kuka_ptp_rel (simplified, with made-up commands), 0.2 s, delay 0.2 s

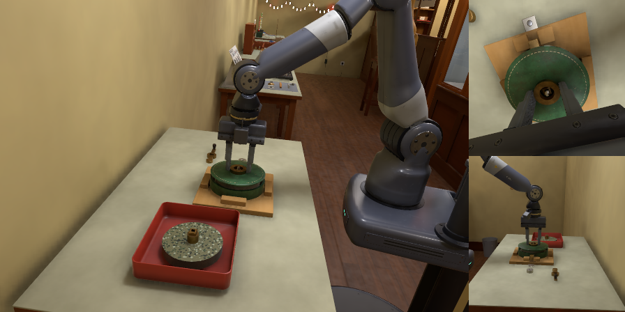R joints -22 31 92 0 57 -80, 459 162 74, 1 1 -100, -98 -19 -1, 41. Torso joints 481. Base. Camera 277 889 440, 24 -88 -41, -95 -29 8

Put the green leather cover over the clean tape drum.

PTP_REL {A1 0.01, A2 0.52, A3 0.22, A4 0.00, A5 -0.74, A6 -0.01}
GRIP(31.3)
